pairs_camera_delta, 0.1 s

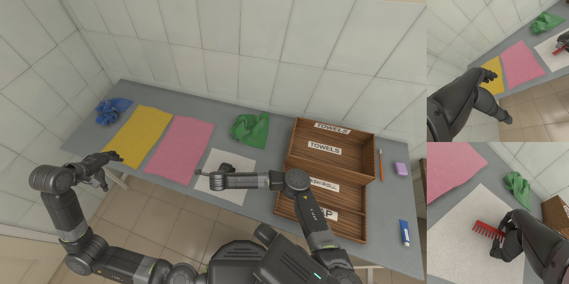R 54 177 1055, 7 54 84, 35 -80 49, 14, tips 17 26 107, 17 66 108, 6 44 64, -10 42 58, -22 41 52. L -365 115 741, 8 53 84, -19 84 -51, 96, tips 15 12 123, 21 -106 124, 4 -106 125, -13 -107 122, -28 -104 102. Base. Camera 1010, -7 -53 -84

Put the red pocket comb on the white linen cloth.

R: position x=+1 y=+1 z=+2 rotation rx=+0.0 ry=+0.2 rz=+0.2 grip=-14 thumb thumb_x=+0 thumb_y=+3 thumb_z=-1 index index_x=+0 index_y=-5 index_z=-2 middle middle_x=+0 middle_y=+0 middle_z=+1 ring ring_x=+0 ring_y=+0 ring_z=+0 little little_x=+1 little_y=-1 little_z=+1 | L: position x=+0 y=+0 z=+0 rotation rx=+0.1 ry=+0.0 rz=+0.0
